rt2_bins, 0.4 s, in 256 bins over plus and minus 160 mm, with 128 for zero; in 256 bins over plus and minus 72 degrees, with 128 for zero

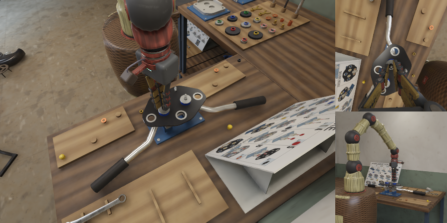R 496 -94 1006, -1 0 -100, -93 -37 1, 12. Camera 807 -197 1422, -54 20 -82, 43 90 -7

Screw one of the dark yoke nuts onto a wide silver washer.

0 127 128 127 128 128 128 255
